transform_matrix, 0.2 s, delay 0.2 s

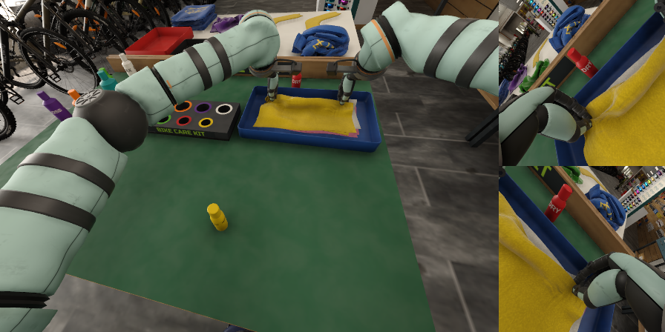R 757 -101 34, -7 1 -100, 100 0 -7, 0, tips 15 42 101, 20 54 105, 3 51 104. L 758 91 34, -6 0 -100, -100 1 6, 0, tips 15 -42 101, 19 -51 106, 3 -55 104. Base. Camera 274 21 358, 58 20 -79, 21 -97 -9
right matrix: 0.005 0.997 -0.071 0.757 1.000 -0.004 0.005 -0.101 0.005 -0.071 -0.997 0.034; gripper: 0.000; thumb: 0.015 0.042 0.101; index: 0.020 0.054 0.105; middle: 0.003 0.051 0.104
left matrix: -0.006 -0.998 -0.063 0.758 -1.000 0.006 -0.003 0.091 0.003 0.063 -0.998 0.034; gripper: 0.000; thumb: 0.015 -0.042 0.101; index: 0.019 -0.051 0.106; middle: 0.003 -0.055 0.104
base: 0.000 0.000 0.000

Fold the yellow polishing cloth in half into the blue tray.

right matrix: 0.005 0.997 -0.071 0.757 1.000 -0.005 0.005 -0.102 0.005 -0.071 -0.997 0.034; thumb: 0.017 0.061 0.089; index: 0.017 0.036 0.098; middle: 0.003 0.042 0.100
left matrix: -0.006 -0.998 -0.060 0.761 -1.000 0.006 -0.002 0.092 0.002 0.060 -0.998 0.032; gripper: 0.016; thumb: 0.013 -0.022 0.105; index: 0.017 -0.055 0.105; middle: 0.003 -0.054 0.105
